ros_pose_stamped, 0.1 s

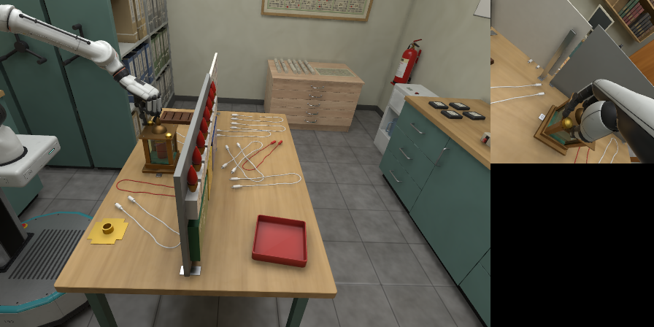R 645 114 193, 1 -9 -100, 100 -2 1, 1, tips 1 50 177, 40 81 178, 9 63 99, -14 58 88, -31 58 80. Base. Camera 994 -990 753, 5 82 -57, 100 -2 6
pose: {position: {x: 0.6445, y: 0.1138, z: 0.1926}, orientation: {x: 0.712, y: 0.700, z: -0.030, w: 0.037}}
gripper: {position: 0.0010}
thumb: {thumb_x: 0.0012, thumb_y: 0.0497, thumb_z: 0.1766}
index: {index_x: 0.0402, index_y: 0.0813, index_z: 0.1780}
middle: {middle_x: 0.0086, middle_y: 0.0628, middle_z: 0.0989}
ring: {ring_x: -0.0138, ring_y: 0.0581, ring_z: 0.0884}
little: {little_x: -0.0309, little_y: 0.0579, little_z: 0.0797}
base: {forward: 0.0000, left: 0.0000, turn_left: 0.000}

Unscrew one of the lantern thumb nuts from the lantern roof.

pose: {position: {x: 0.6446, y: 0.1139, z: 0.1931}, orientation: {x: 0.712, y: 0.700, z: -0.029, w: 0.037}}
gripper: {position: 0.0130}
thumb: {thumb_x: 0.0142, thumb_y: 0.0406, thumb_z: 0.1766}
index: {index_x: 0.0289, index_y: 0.0900, index_z: 0.1780}
middle: {middle_x: 0.0091, middle_y: 0.0628, middle_z: 0.0985}
ring: {ring_x: -0.0139, ring_y: 0.0581, ring_z: 0.0880}
little: {little_x: -0.0304, little_y: 0.0580, little_z: 0.0795}
base: {forward: 0.0001, left: 0.0001, turn_left: 0.000}
